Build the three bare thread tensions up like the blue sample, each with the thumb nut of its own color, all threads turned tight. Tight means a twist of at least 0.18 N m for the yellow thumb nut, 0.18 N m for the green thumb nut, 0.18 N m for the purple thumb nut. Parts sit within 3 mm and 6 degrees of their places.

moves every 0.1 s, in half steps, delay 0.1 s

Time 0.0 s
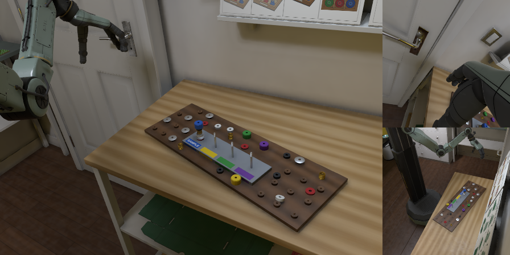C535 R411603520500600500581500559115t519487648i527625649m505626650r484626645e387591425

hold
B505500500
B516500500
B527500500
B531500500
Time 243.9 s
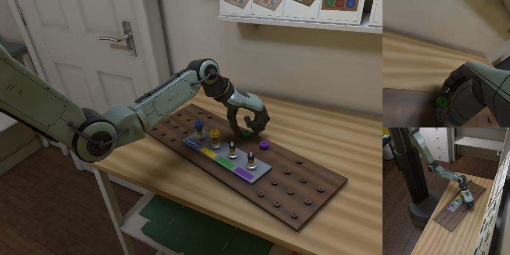C535 R524659465500600500598500520036t519528649i531584650m508583650r486548580e431603398

R500512500
hold
hold
Rt500502500i500498500m500498500
Rt500505500i500495500m500495500
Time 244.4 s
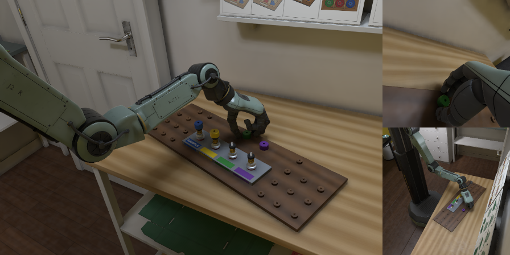C535 R525661465500600500598500520036t519528649i531584650m508583650r486548580e431603398

Rt500505500m500495500
Rt500505500i500495500m500495500
Rt500504500i500495500m500495500
Rt500504500i500495500m500495500
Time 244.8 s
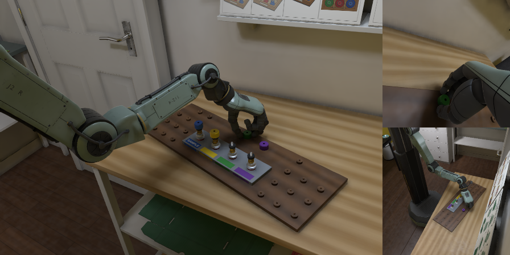C535 R525661465500600500598500520024t520534649i531578650m508577650r486548580e431603398

Rt500499500i500495500m500499500
Rt500504499i500498500m500498499
Rt501512497i499496499m500495498r500500497
Rt502519495i499494498m499492497r500500496
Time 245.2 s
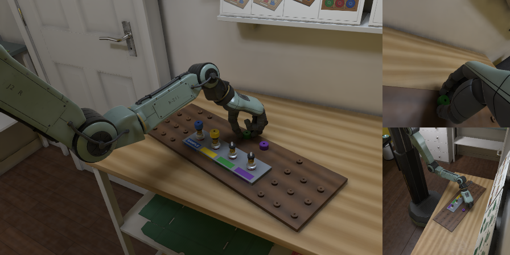C535 R525661465500600500598500520021t519534649i531574650m508575650r486548580e431603398

Rt502514496i499495498m499494497
Rt502514496i499493497m500492497r500500497
Rm500492497r500500497
Rt501514496r500500497
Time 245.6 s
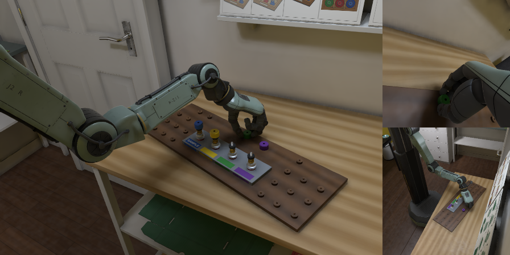C535 R524661465500600500598500520019t520537648i531574650m508575650r486549575e431603398

Rt501515496r500501497
Rt502516496i498492498r500501497
R500494500m500492497r500501497
R500488500r500501497
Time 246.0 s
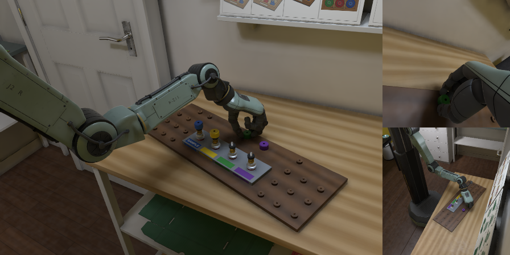C535 R524661465500600500598500520019t519537648i531574650m508574650r486550571e431603398

R499476498500498500500m500491497
R498464497500494500500t502517495r500501498
R496452491500482500500t502518495r500501499
R493442486500466500500
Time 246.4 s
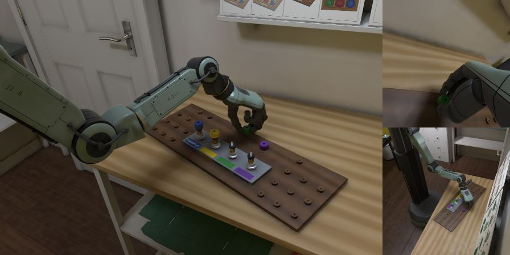C535 R524654464500600500597500523019t519536649i530574650m509574650r486551568e431603397

R490442478500454500500t502519494i499490497m499490496
R488450474500446500500
R487460473500442500500
R487468473499440503500
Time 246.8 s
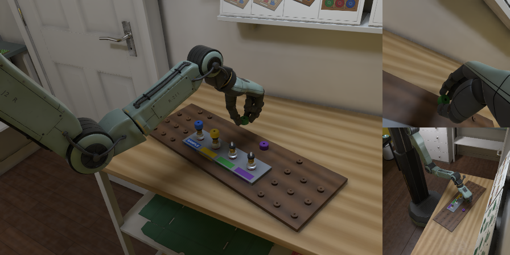C535 R522643460501600500583499556018t519537648i531574650m508574650r486551568e430605392

R486476471499438503500
R486484471501434502500
R485492469501432502500
R485498469498430501500
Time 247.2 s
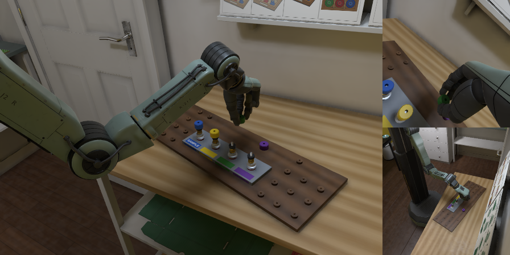C535 R518638453501600500541499591018t519537648i531574650m508574650r486551568e436605386

R483500468498428501500
R483500468499428503500
R485500467499428503500
R485500467499428503500
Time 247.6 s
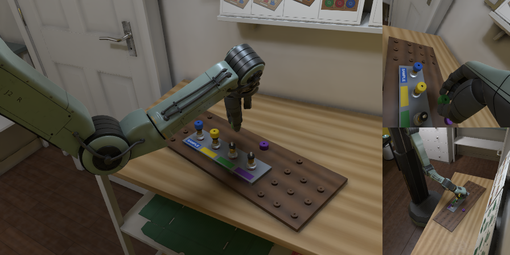C535 R515638447501600500495500600018t519537648i531574650m508574650r486551568e442602385

R485500469499430503500
R486500471499436503500
R488500474499446503500
R491500482498462501500
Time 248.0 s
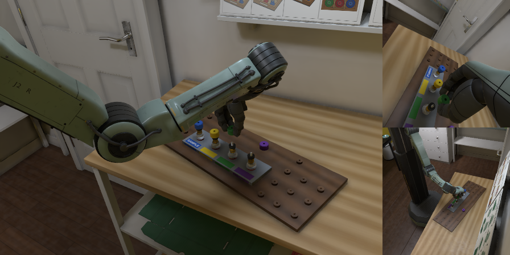C535 R511638440501600501447500585018t519537648i531574650m508574650r486551568e451595387

R494502492498478501500
R498506497
R499506498498498501500
hold
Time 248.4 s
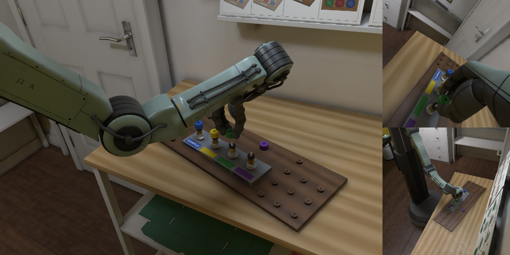C535 R510639438500600500435500576018t519537648i531574650m508574650r486551568e454593388

hold
R502508499
R504516499
R504520499
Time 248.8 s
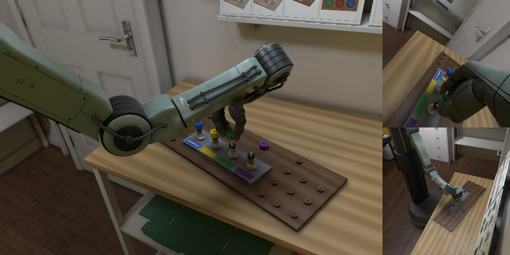C535 R511640438500600500435500576018t519537648i531574650m508574650r486551568e454593388

R503520501
R500516500
R497512499
R500510500
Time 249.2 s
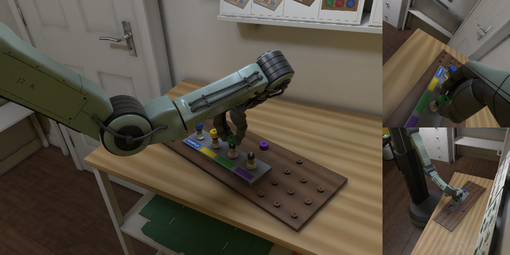C535 R511644438500600500435500576018t519537648i531574650m508574650r486551568e455593388

R500510500
R500506500
hold
hold
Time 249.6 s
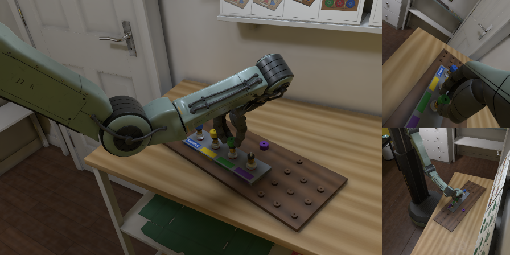C535 R511646438500600500435500576018t519537648i531574650m508574650r486551568e454593388

R500502500500536500500
R500502500500574500500
R499500498500586500500
R499502498500588500500
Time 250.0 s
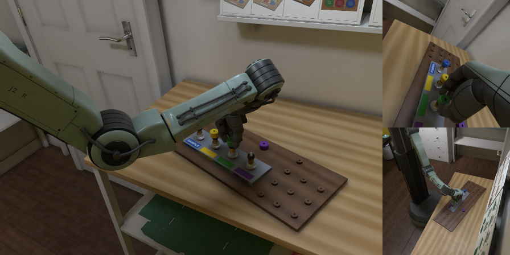C535 R511646438500600500466500594018t519537648i531574650m508574650r486551568e448598384

R500502500500586500500
R500502500502582499500
R500502500501578497500
R500500500499574498500
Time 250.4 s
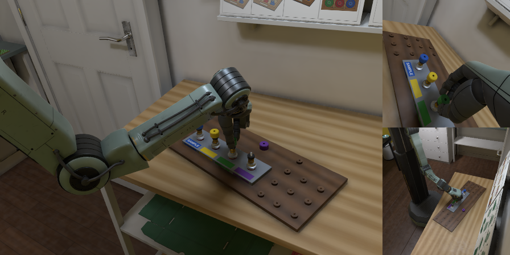C535 R511646438499600500527500596018t519537648i531574650m508574650r486551568e431608379

R500502500500570500500
R500502500500568500500
R500500500499566498500
R500502500499564498500
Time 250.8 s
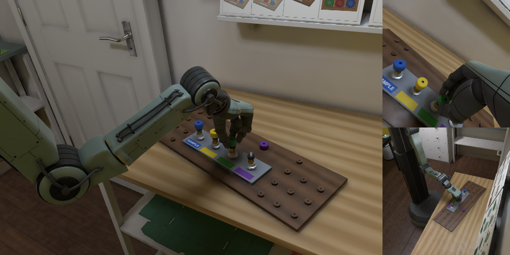C535 R511646438499600500573500569018t519537648i531574650m508574650r486551568e419612377

R500502500499564498500
R500500500500564500500
R500500500500564500500
R500502500498564501500t504519495i498490497
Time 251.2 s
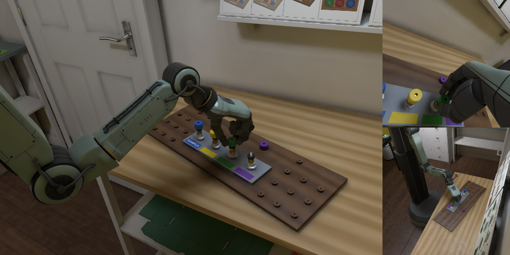C535 R511646438500600501598500521018t519537648i531574650m508574650r486551568e414613380

R500502500498568501500
R500502500498572501500
R501502502500574500500
R501502502500576500500
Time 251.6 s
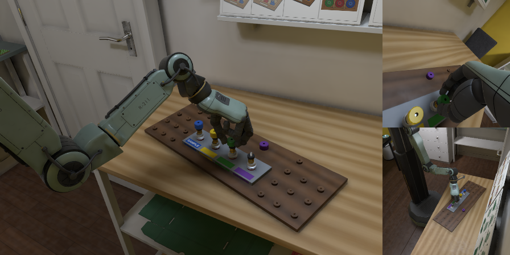C535 R511646438500600501597500475018t520537649i531574650m508574650r486551568e417611385

R500502500498580501500
R501502502498582501500
R503502501498584501500
R502500499498574501500
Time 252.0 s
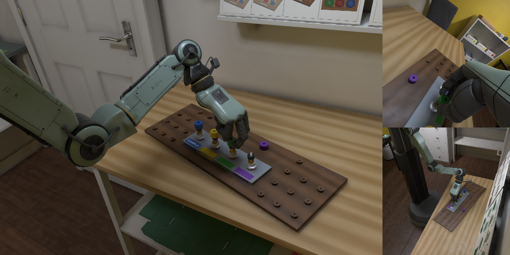C535 R511646438501600500565500424018t520537649i531574650m508574650r486551568e426605397

R502500499498544501500
R502500499501514502500
hold
hold
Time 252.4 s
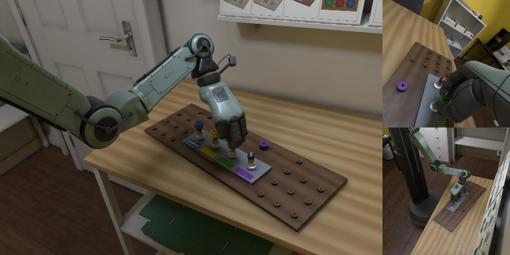C535 R511646438500600500541500409018t520536649i531574650m508573650r486551568e433599404

Rt501514496i498493498m500494498
Rt500504499i500498499m500498499
R500502500500498500500t500499500i500501500m500501500
hold
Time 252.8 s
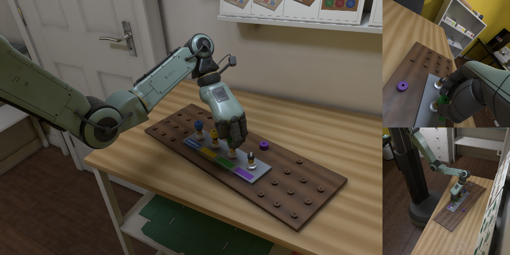C535 R511646438500600500541500409020t520535649i531574650m508574650r486551568e433599404

R500500500500498500500i500501500m500501500
R500502500500490500500t500499500i500501500m500501500
R500502500500462500500t500497500i500504500m500504500
R500500500500432500500t500496500i500505500m500506500r500499504
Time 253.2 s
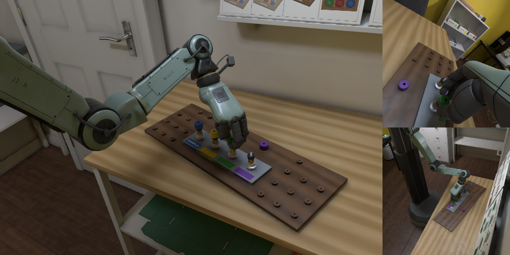C535 R511646438500600500548500412023t520533649i531576650m508576650r486551568e433600404

R499498498500418500500t500498500m500505500r500499506
R499498498502416499500t500500499m500502500r500499506
R500500500502418499500t500501500r500499506
R500500500502422499500t500501500m500499500r500499506
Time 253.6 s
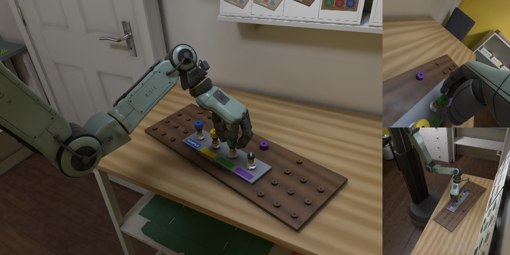C535 R511646438499600500593501463030t520531649i531581650m508581650r486550575e420609389

R500500500502428499500r500499504
R502500499502430499500r500499502
R502500499502432499500
R499500498502436499500r500500501
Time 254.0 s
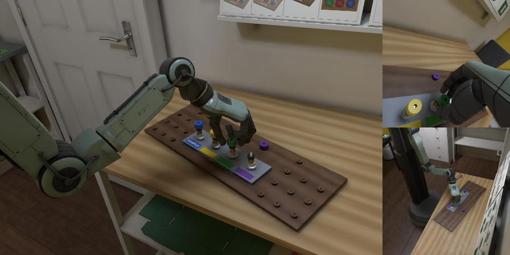C535 R511646438499600499600501509029t520532649i531581650m508580650r487548579e416612382

R500500500502436499500
R502500499503436501500
R502498499503436501500
R502498499500436500500
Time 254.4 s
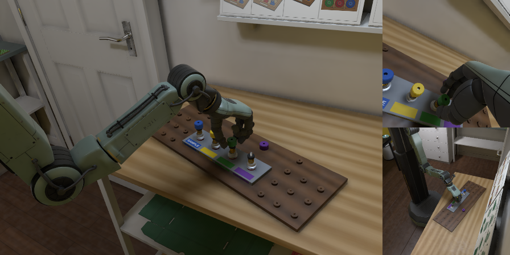C535 R511646438500600500583500555029t520532649i531581650m508580650r486549580e415613378

R502500499500436500500
R500500500501434502500
R500500500501432502500
R502500499501428502500
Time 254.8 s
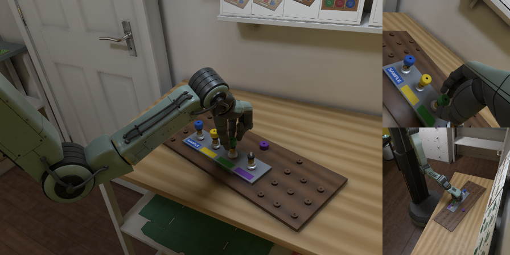C535 R511646438500600500547500588029t520532649i531581650m508580650r486549580e422611377

R502500499501424502500
R502498499500420500500
R503498501498416501500
R501500502498412501500
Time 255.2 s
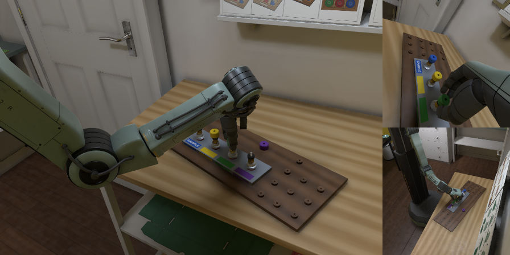C535 R511646438501600500490500599029t520532649i531581650m508580650r486549580e436605380

R500500500499412503500
R500498500499414503500
R500496500498434501500t500504500i500496500m500496500
R500498500498470501500t500506500i500495500m500495500
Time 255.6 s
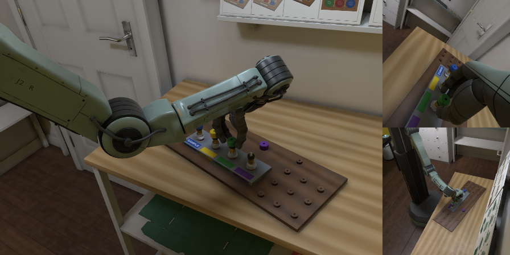C535 R511646438500600501432499573029t520532649i531580650m508580650r486549580e454594387

Ri500495500m500494500
Rt500502500i500495500m500494500
R500500500500504500500t500500499i499494500m500500499
R500500500t500506498i499498499m500497498r500500499
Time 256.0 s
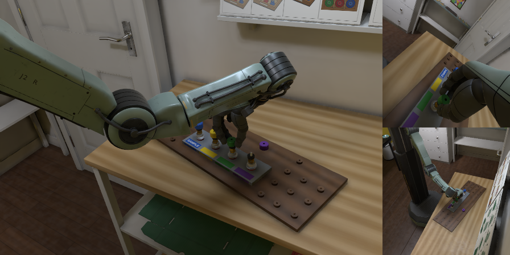C535 R511646438500600500427500568021t519535649i531575650m508575651r486549580e457590390

R500500500500522500500t501514496i499496498m500494497r500500497
R500500500500556500500t502519495i499494497m500491497r500500496
R500498500500578500500t502515496i499494498m500493497r500500496
R500498500500586500500r500500497
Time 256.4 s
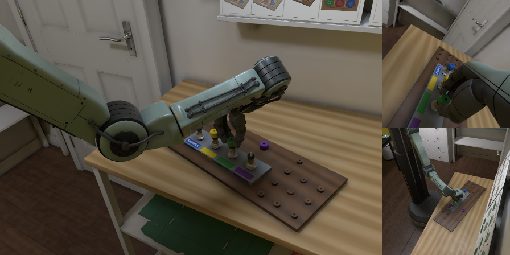C535 R511646438500600500449500586018t520537648i531575650m508575650r487549576e452595387

R500500500500588500500t502517495i498492497m499491496r500500497
R498500501501586497500t502519494i498491497m499490496r500500497
R498498501501582497500r500501497
R500498500500578500500r500501497
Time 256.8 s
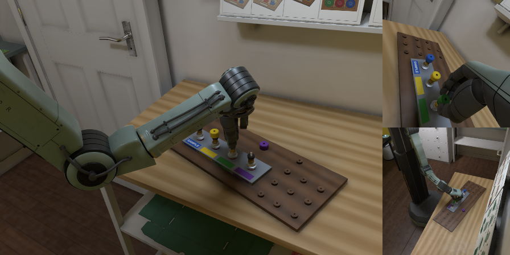C535 R511646438500600500512500599018t520537648i531575649m508575650r487549572e435606380

R500500500500574500500r500501497
R500498500500570500500
R500498500499568498500r500501498
R500500500499566498500
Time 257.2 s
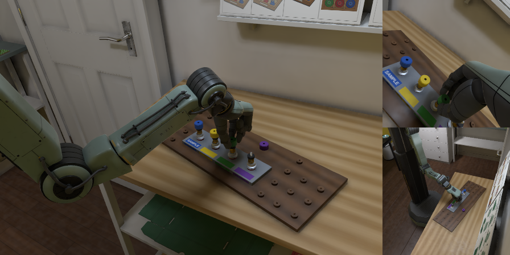C535 R511646438499600500563501578018t520537648i531575650m508575650r486550569e422611377

R500498500500564500500
R500498500500564500500
R501500502499564498500
R501498502499564498500
